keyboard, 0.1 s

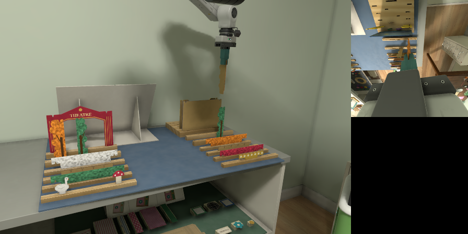R 240 54 1252, 0 100 0, 84 0 55, 2. Base. Camera 427, 1 26 97, 100 -3 0

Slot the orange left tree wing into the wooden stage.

> a4 r5 w8 q8 x2
